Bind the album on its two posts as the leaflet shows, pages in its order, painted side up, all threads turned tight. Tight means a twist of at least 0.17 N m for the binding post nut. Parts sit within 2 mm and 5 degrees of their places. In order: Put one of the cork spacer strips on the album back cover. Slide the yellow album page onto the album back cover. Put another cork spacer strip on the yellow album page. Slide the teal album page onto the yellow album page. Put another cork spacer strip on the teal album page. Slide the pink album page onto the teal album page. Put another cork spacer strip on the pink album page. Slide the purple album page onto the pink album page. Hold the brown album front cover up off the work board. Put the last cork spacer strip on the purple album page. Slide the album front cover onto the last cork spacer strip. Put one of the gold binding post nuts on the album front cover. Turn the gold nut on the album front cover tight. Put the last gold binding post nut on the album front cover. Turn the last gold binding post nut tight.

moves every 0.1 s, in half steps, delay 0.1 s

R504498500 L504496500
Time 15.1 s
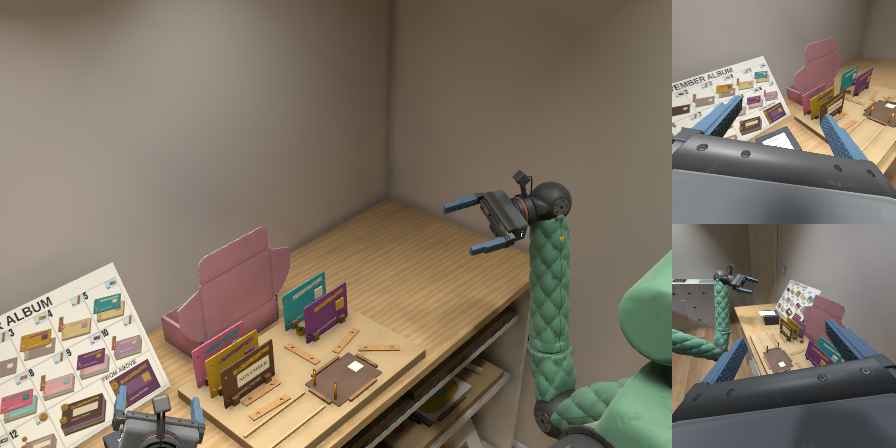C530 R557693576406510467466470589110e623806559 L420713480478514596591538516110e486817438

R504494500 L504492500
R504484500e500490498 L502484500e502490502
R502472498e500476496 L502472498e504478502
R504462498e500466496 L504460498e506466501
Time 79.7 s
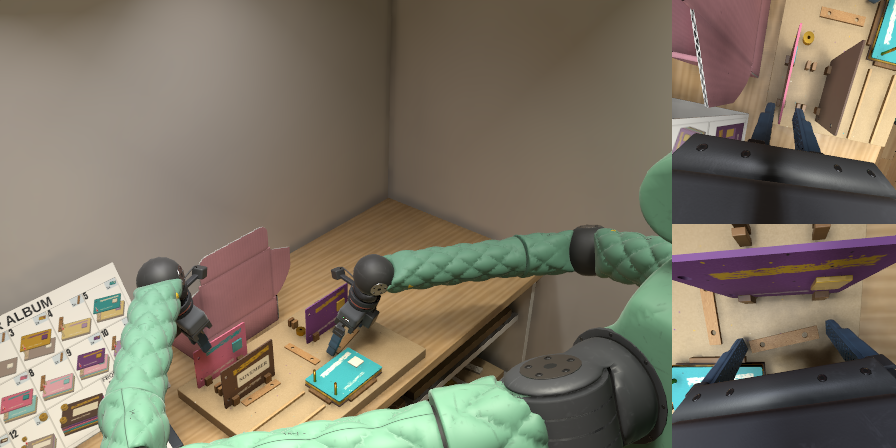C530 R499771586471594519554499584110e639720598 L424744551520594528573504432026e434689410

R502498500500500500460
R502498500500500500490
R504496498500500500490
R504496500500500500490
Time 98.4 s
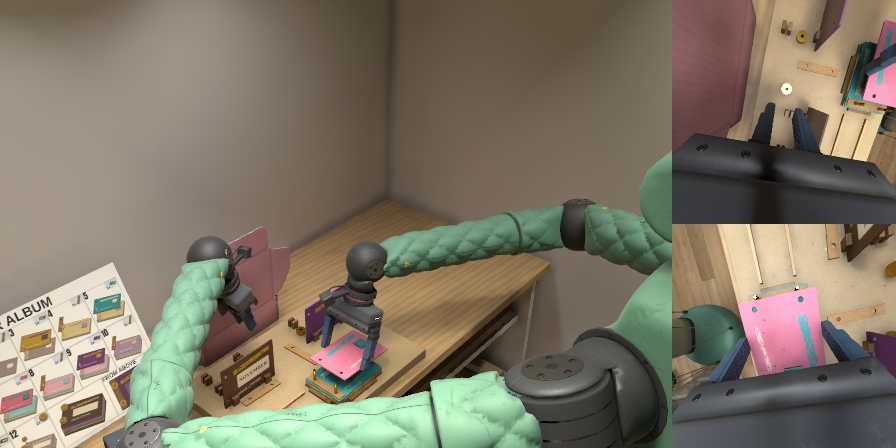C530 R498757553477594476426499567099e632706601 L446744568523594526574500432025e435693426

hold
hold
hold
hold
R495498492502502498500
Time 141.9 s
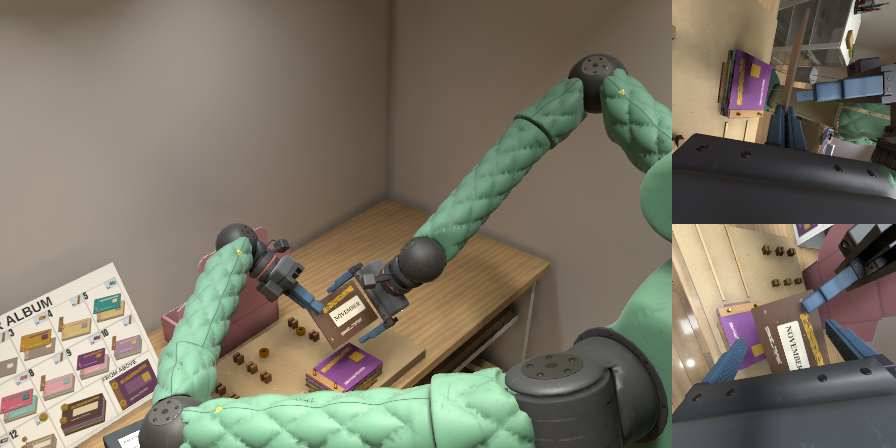C530 R500730556433572517447437557110e629623599 L486730558576561476547424456002e439700444

R504494500e493494495
R504496500500498500500
hold
hold
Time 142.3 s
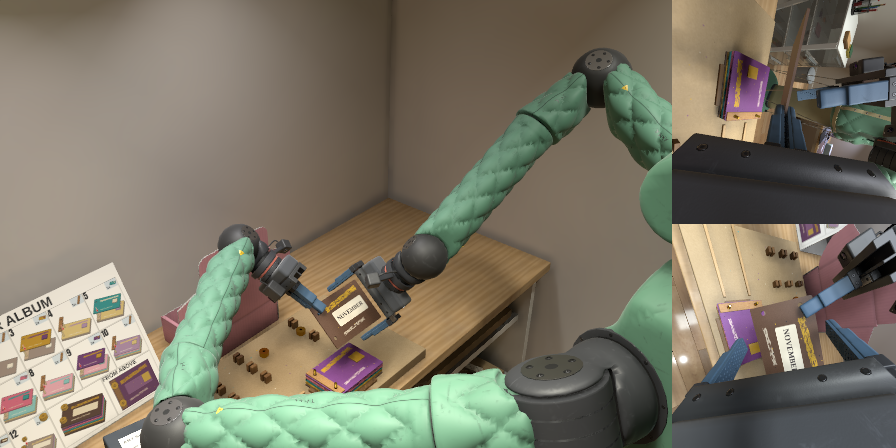C530 R500729556433572516444436552110e630620598 L487730558576560476547423456002e439700445

hold
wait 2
R498506504
R495514511502502500500
R494516515
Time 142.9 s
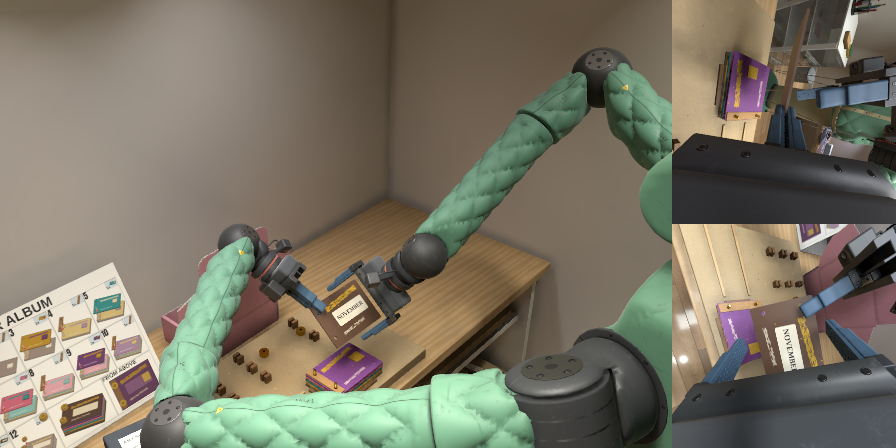C530 R499730557433572516444436552110e629621598 L487729558576560476547423456002e439700445

R492516515
R493516511
R495510507
R498504502e484510498
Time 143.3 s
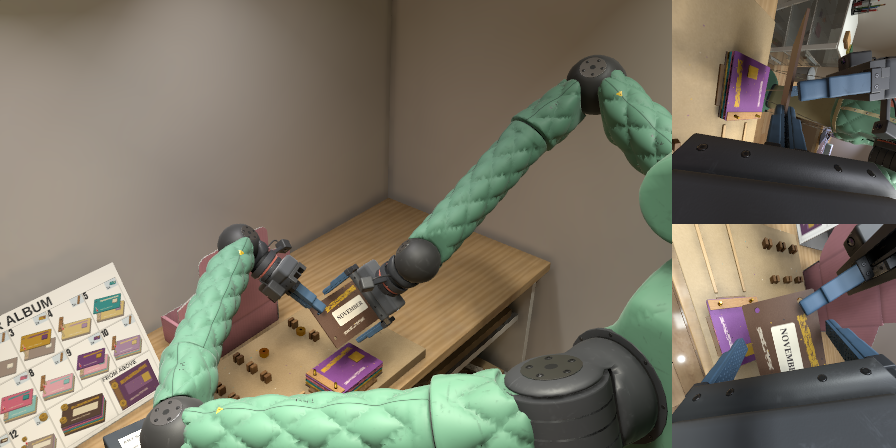C530 R497734560433572517444436552110e628624599 L487730558576560476547423456002e439700445

Re488504497
hold
hold
R502496500500500500460
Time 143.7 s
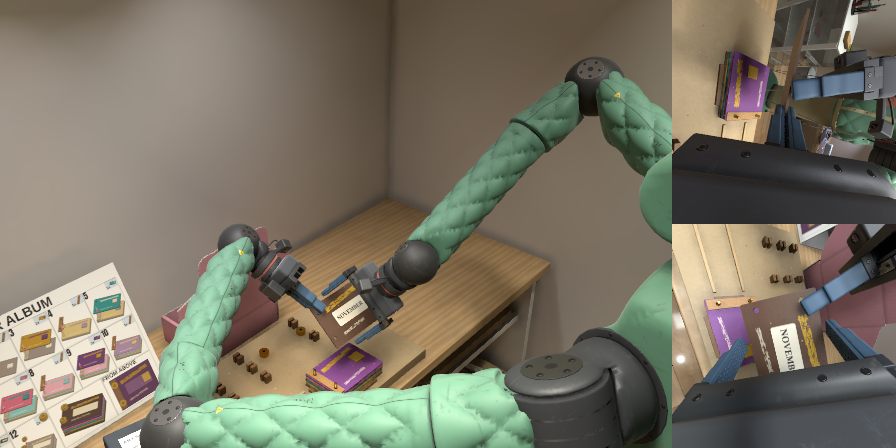C530 R497735560433572517444436552110e627625599 L487730558576560476547423456002e439700445

R502496500500500500460
R504498500500500500460
R504498500500500502460
R504498500500500502490
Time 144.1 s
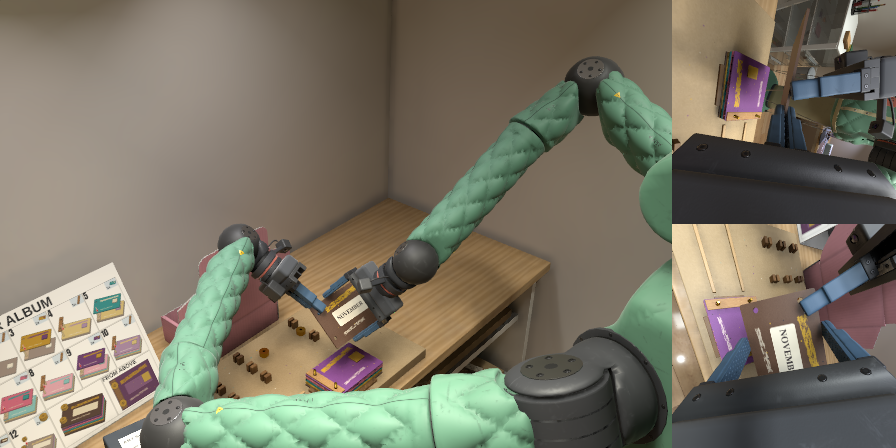C530 R497735560433572517444436552099e627625599 L487730558576560476547423456002e439700445

R504496500500502500490
R504496498500502500490 L502496498
hold
hold
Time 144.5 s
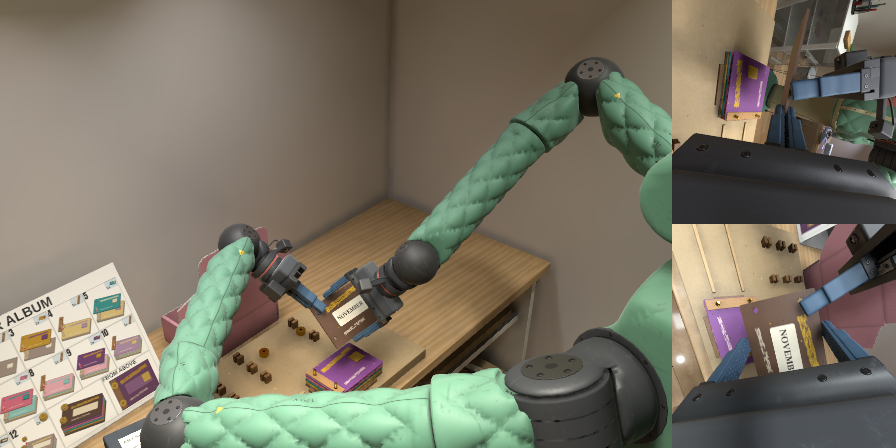C530 R497735560433572517444436552099e627625599 L487730558576560476547423456002e439700445

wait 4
L502496500500500500523
hold
hold
hold
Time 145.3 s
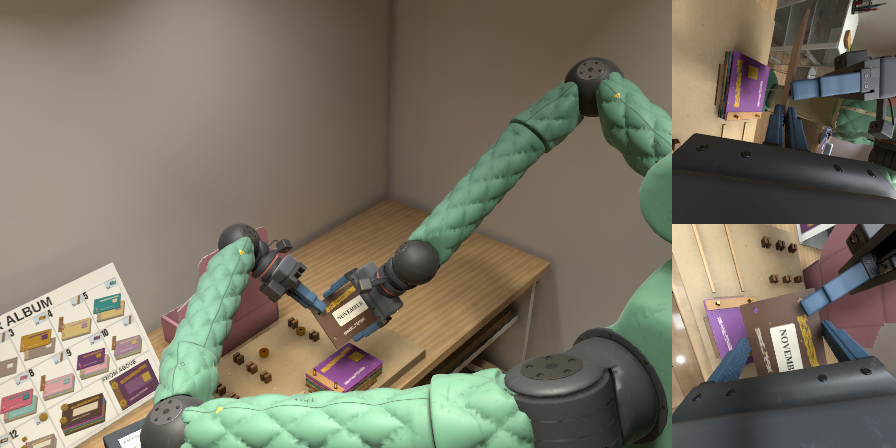C530 R497735560433572517444436553099e628625599 L487730558576560476547423456025e439700445

hold
hold
R502498500
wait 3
L494488501
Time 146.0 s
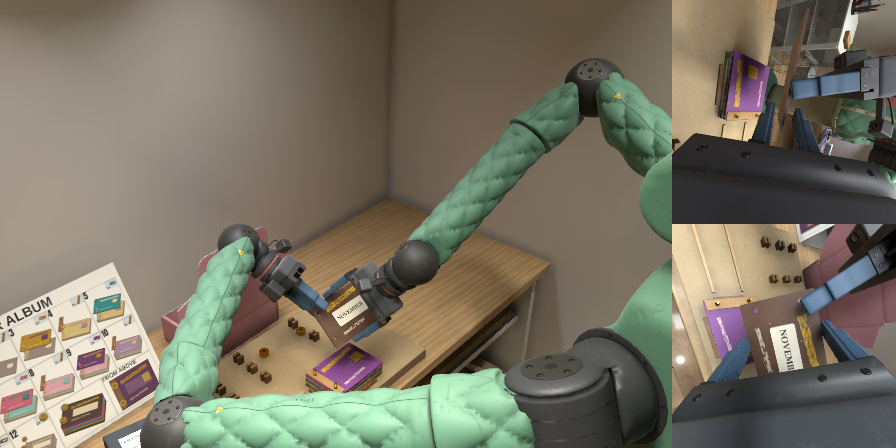C530 R497735560433572517444435553099e628625599 L487730558576560476547423456025e439700445

L480480504
R504502498496500496500 L460474506502500504500
R504510496493500491500 L442472502505500506500
R505520491486498485500e461472474 L423478492509500509500
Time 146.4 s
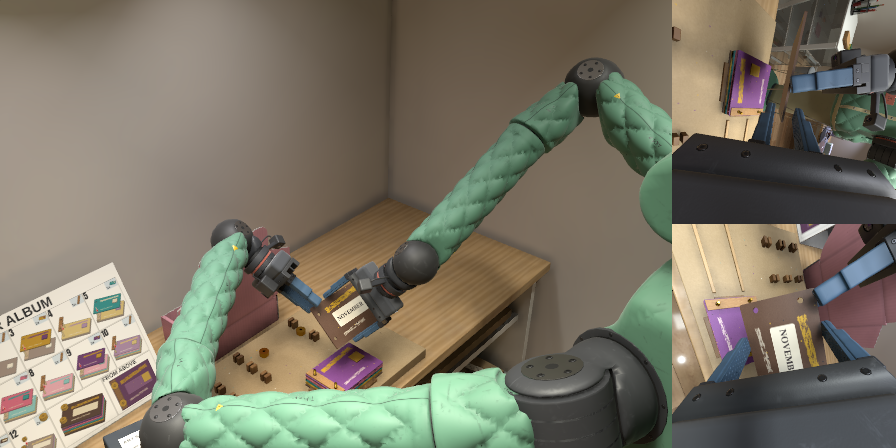C530 R497736560434574516443438554099e626624598 L480726559575562477548424455025e438697445

R505528489482498480500e452464467 L411490481514500515500
R505534487479500476500e453482473 L407496478516500516500
R507538487477500474500e465514490 L403494478516500516500
R507538489475500475500e474542505 L401494481514500519500
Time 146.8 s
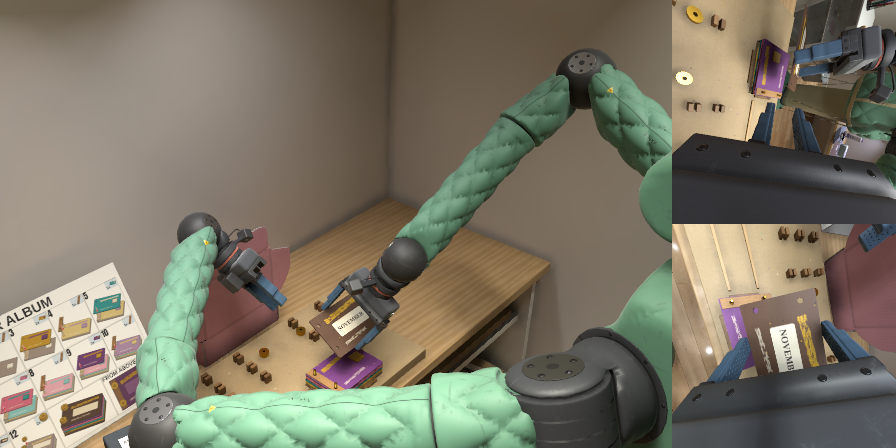C530 R497742558445583506436453560099e621619594 L463724556570569482554433449025e436694440

R509538489473500475500e479560512 L403494480514500519500
R509538487475500473500 L405494480516500516500
R506534485477500474500 L411496479514500517500
R506528483478498478500 L423494480512500515500
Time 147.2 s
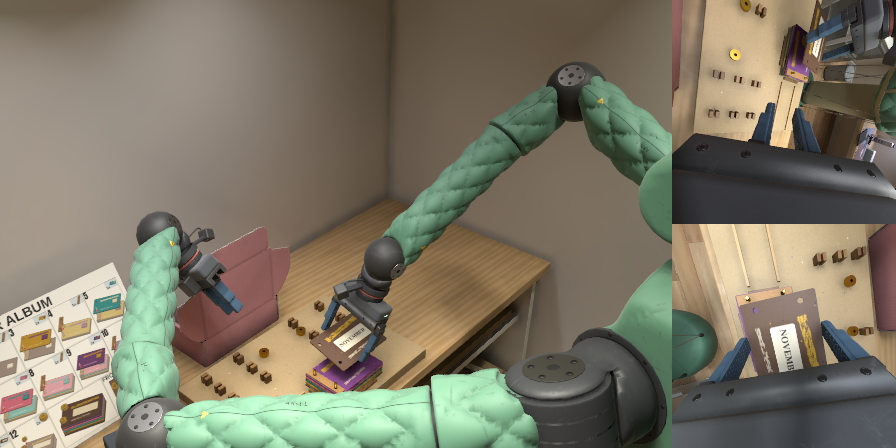C530 R498751556462592489429478567099e617627595 L441724552561579491561446442025e435690433

R509522487482498484500 L436494485511500513500e498488500
R507514493489500489500 L459494490507500509500
R504508496493500493500 L475494493505500506500
R504502496496500496500 L489498495
